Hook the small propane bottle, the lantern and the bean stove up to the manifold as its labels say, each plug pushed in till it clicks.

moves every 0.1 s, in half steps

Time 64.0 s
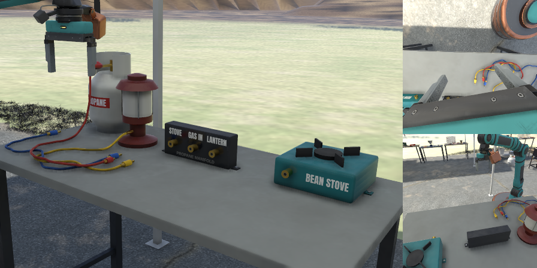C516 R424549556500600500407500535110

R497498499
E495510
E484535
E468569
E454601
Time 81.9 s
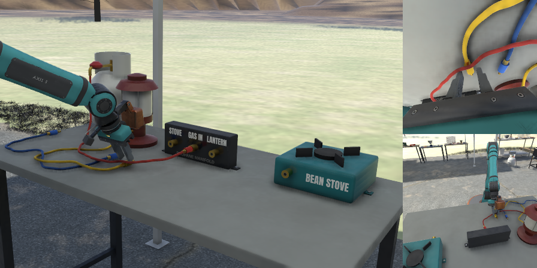C516 R450626614526589536419500558031

R506536508495500503497
R502520503
R498506501500500500500
hold
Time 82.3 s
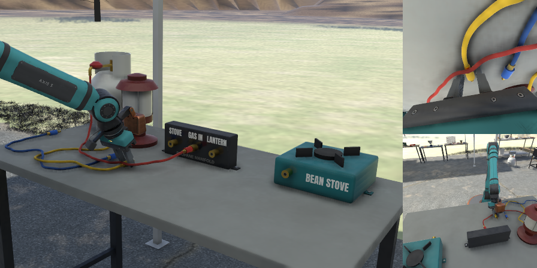C516 R450630615526590535419500558028

R497498500500500500472
hold
R499498498
hold
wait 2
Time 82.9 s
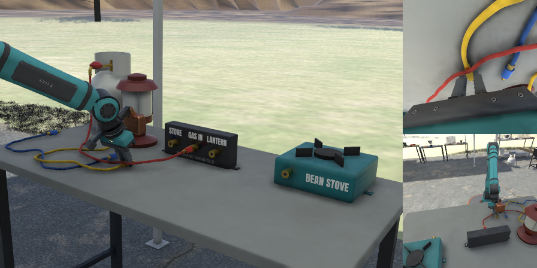C516 R450630615526590535419500558016

R502478499
R506456498
R515426494
R527410490
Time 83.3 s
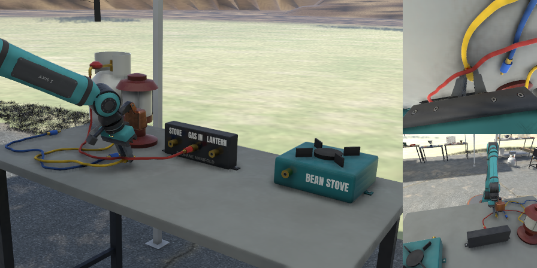C516 R452624615526590535419500558016

R549404482
R569410476500502500500
R590432465
R603454458
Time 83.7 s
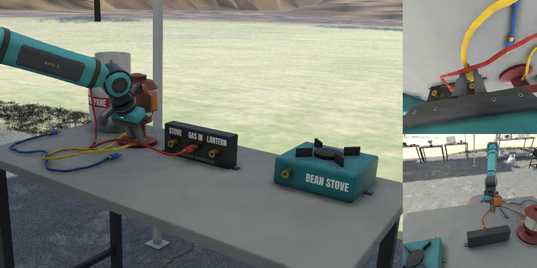C516 R462609611525590535419500559016

R612478456
R613494455
R615506458498500501500
R617514460
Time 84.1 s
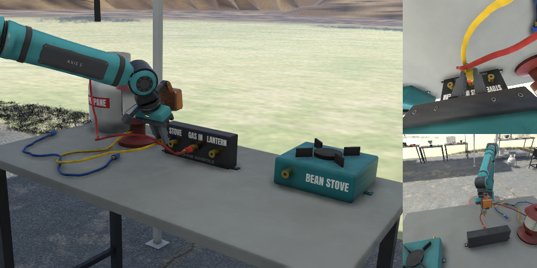C516 R482608604525590535419500559016

R615524471
R610534482
R596542497
R581546506
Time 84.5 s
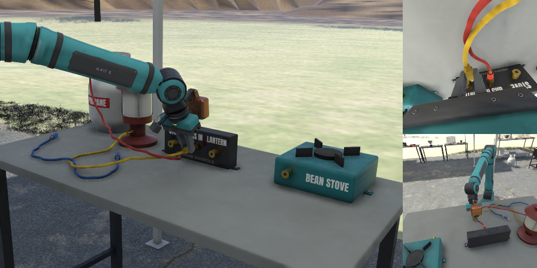C516 R502613600524591535419499559016

R557540513
R535532514
R517516510
hold
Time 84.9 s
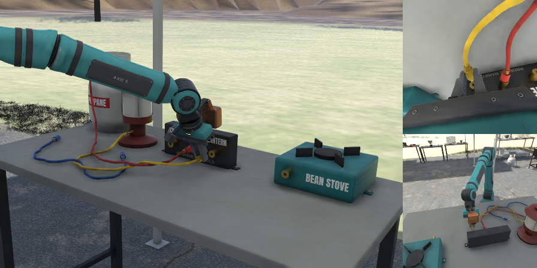C516 R510620602525591534419499559016

hold
hold
hold
R505496506
R512494516500500497500
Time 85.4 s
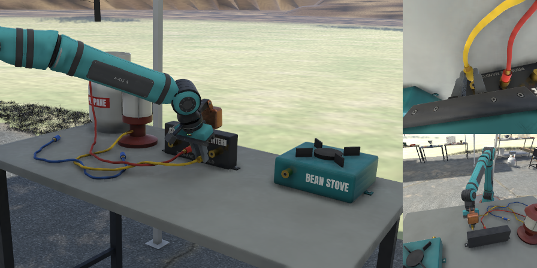C516 R511620603525591535419500559016

R517494523
R516496525
R515496524
R515496524
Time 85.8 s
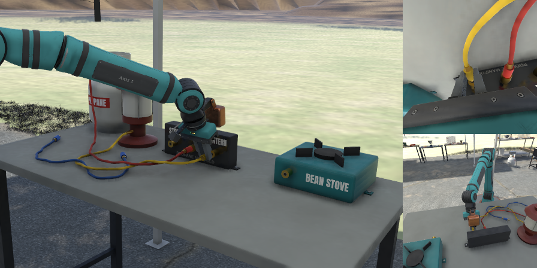C516 R514620607526590535419500559016

R514496519
R514496519
R517498523
R515498521
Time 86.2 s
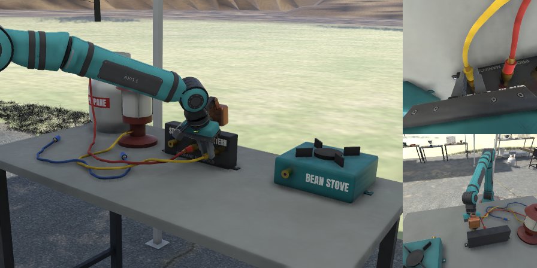C516 R515620609525591534419500559016

R515498521
R516498523
hold
R509498513
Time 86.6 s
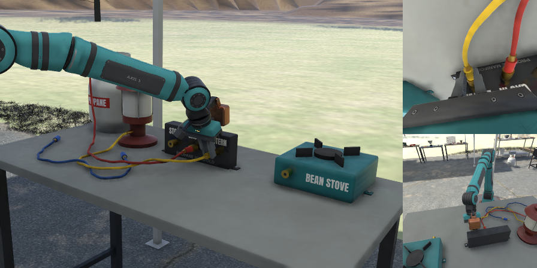C516 R516620611524591533419500559016

R505496506504500495500
R500496500
R496496495
R495496494
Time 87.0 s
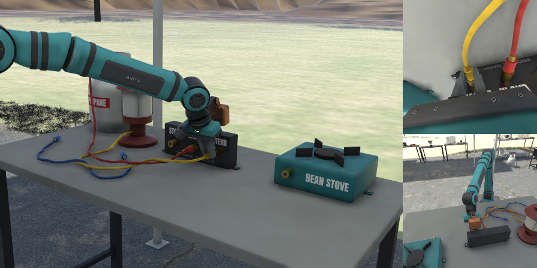C516 R516620611525591534419500559016

hold
R495496496
hold
hold
R496496498500500500528
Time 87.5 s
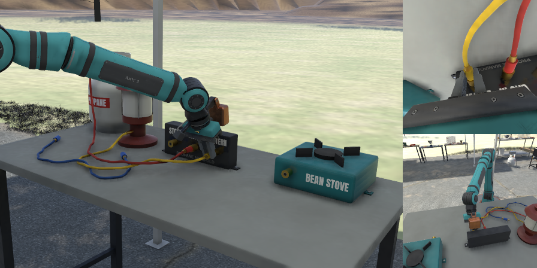C516 R516620611526590534419501559016

R496494498
R491476491
R487454485
R478424474
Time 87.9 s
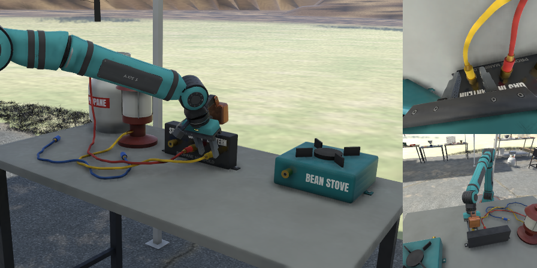C516 R515617609526590534419501559044

R468406466502502499500
R446400470503502498500
R421408481506504495500
R397434502510504493500
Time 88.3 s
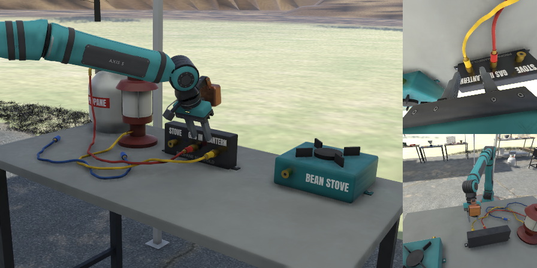C516 R507601605527589536420500560044

R382460519511506492500
R373482531513506490500
R371492536513506490500
R371496536513506490500
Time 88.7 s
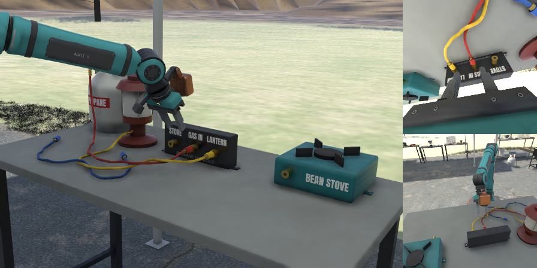C516 R487597609534585541422501563044

R371498535512506490500
R370502534514506489500
R372506534514506488500
R373514536515506490500
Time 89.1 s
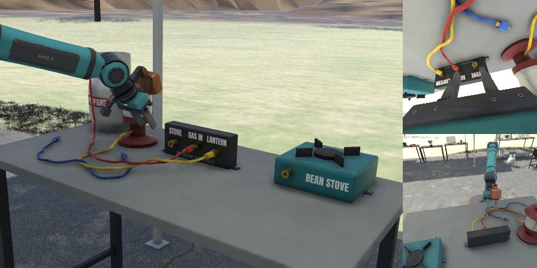C516 R464597615541579546425501566044

R376524535513504491500
R379538533513504491500
R385548532510504491500
R400556527509504492500
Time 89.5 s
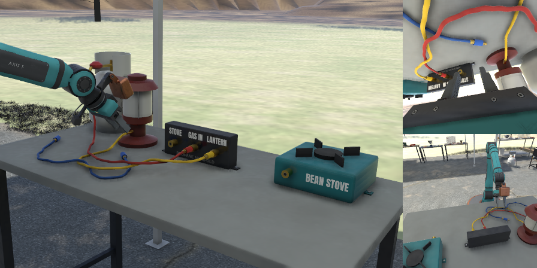C516 R443603621547573550427500568044

R417558523507504493500
R440552516507502496500
R457542511506502497500
R476524504
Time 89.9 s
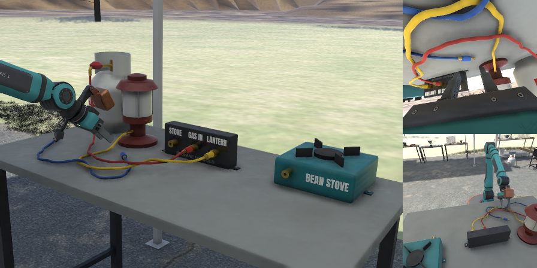C516 R432613625551569552429500570044

hold
R497500500
hold
hold
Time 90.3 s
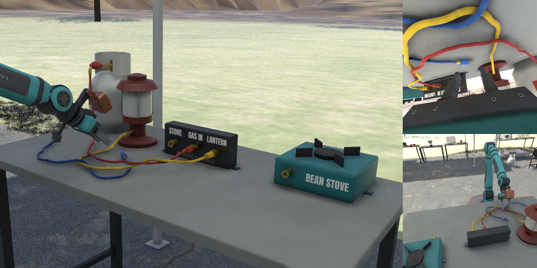C516 R430614625551568552429500570044

R503498500500492500500
R507500501499484501500
R513500504499476501500
R517502506499472501500
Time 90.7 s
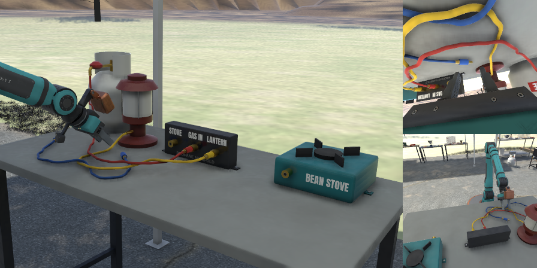C516 R432615626545569556422500563044

R518500509498466501500
R519502508496462501500
R520500511497458502500
R522500510497456502500
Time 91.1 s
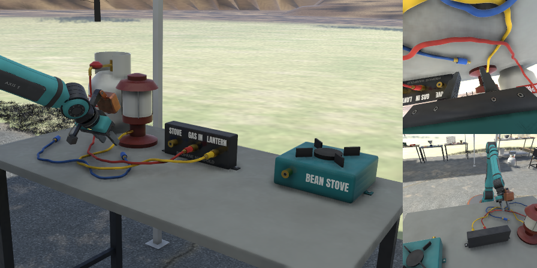C516 R435615628531571563410500544044

R521500509498456501500
R521502508498454501500
R520502508498454501500
R521502506498456501500
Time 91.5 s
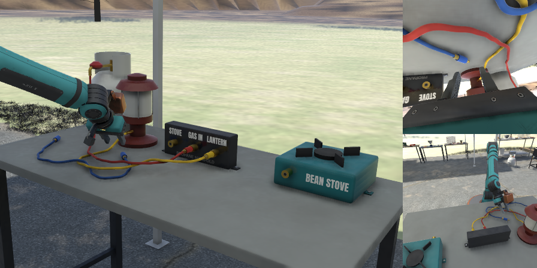C516 R439616629512572568402500518044

R522502506496456501500
R521502507496456501500
R521512508496458500500
R516528512496460500500
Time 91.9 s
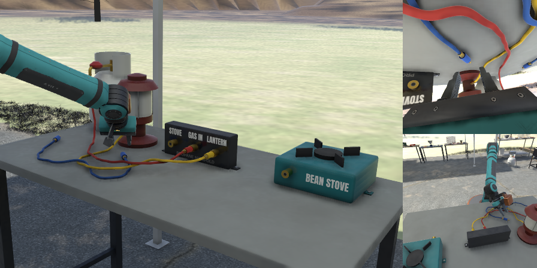C516 R443617631495574567400500492044

R511544515498468500500
R504556515498480500500
R500552514
R496542509
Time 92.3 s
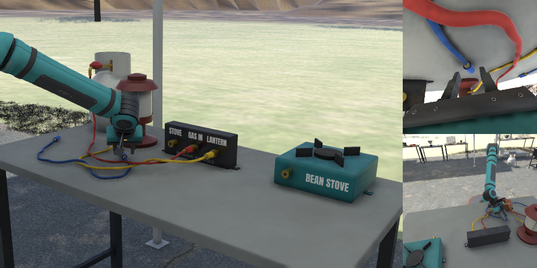C516 R444627634487574565402500480044

R497526505
R498514502
hold
R496498499500500500460
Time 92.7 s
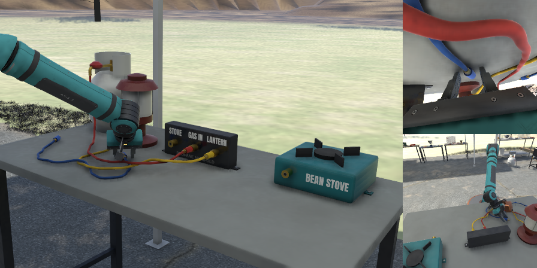C516 R444630634487574566402500480044

R498498500500500500460
R498498500500500500464
hold
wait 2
R503476496
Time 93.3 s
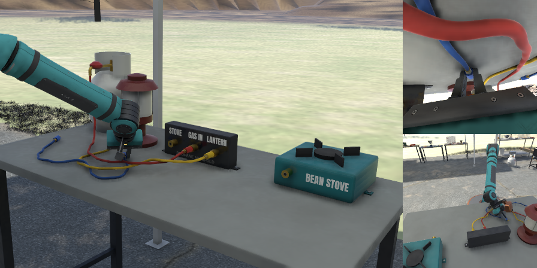C516 R444630634487574566402500480016

R507454493500502500500
R515422489500504500500
R522404484500506500500
R533392476500508498500
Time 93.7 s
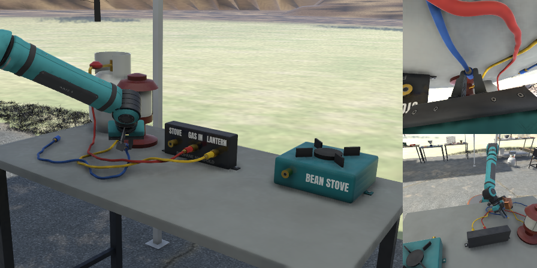C516 R447619633488574566402500482016

R547392466500510498500
R565404452500514500500
R578422439500516500500
R592448429500520500500
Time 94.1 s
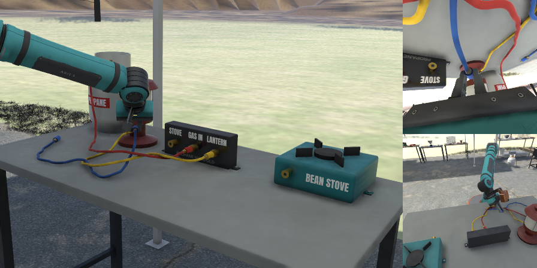C516 R457602625493574567401500490016

R596468424500522498500
R600486421500522500500
R601496420498522500500
R602502419498522500500
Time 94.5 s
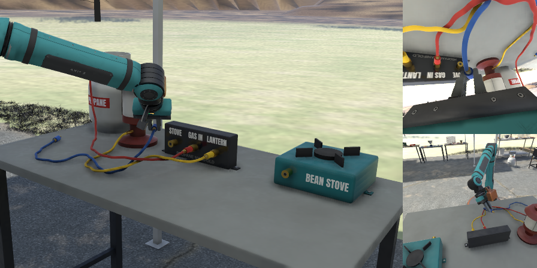C516 R475599612501574567400499503016

R602504417498522498500
R601504418500522498500
R603502418500522498500
R602502418500524498500
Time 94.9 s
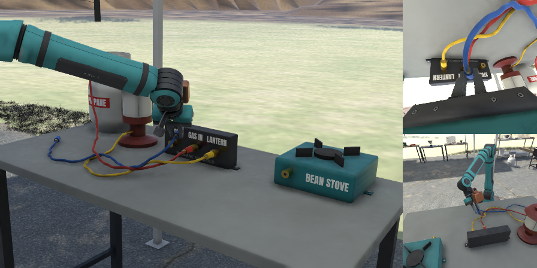C516 R493600598510574567401499516016

R602502418498524498500
R602502418498524498500
R602502418500522498500
R602504418499522498500
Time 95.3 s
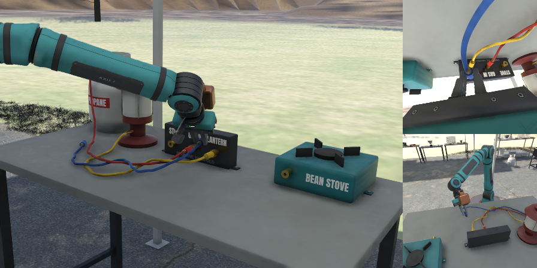C516 R511601584520574564405500530016

R601502416499522498500
R603504418500522500500
R602506420500522500500
R606514427500522500500
